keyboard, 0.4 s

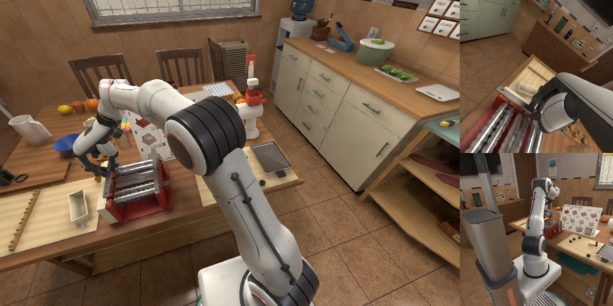R -442 534 434, 2 100 -1, -94 1 -34, 11, tips 21 51 176, 33 83 178, 9 83 178, -14 60 80, -31 60 72. Base. Head -18 46. Camera 725, 0 72 70, 100 0 0

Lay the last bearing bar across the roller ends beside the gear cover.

> a17 f1 s6 x11
